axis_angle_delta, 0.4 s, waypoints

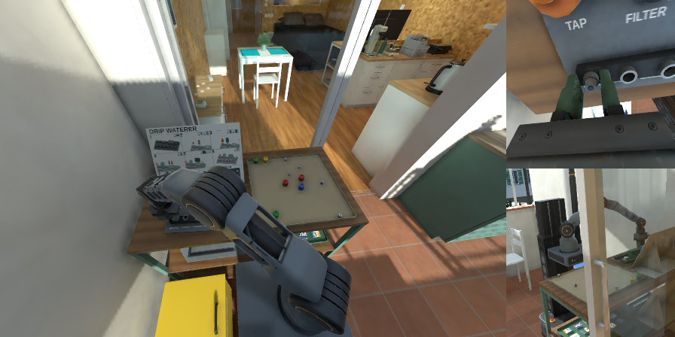R 388 444 54, 1 1 -100, -6 -100 -1, 26. Base. Head -7 47. Camera 19 157 693, 68 -8 -73, -12 -99 0

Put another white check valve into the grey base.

position: 0.6 -1.8 4.0
base: 0.0 0.0 0.0
